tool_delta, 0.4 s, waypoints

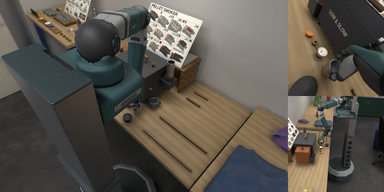R -37 864 781, 0 100 0, 29 0 96, 43, tips 15 17 124, 21 74 126, 4 75 126. Base. Camera 1658, 1 70 71, 100 -1 0

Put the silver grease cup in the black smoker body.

R467491464500500512485t501519496i499487498m500492498 B500500500
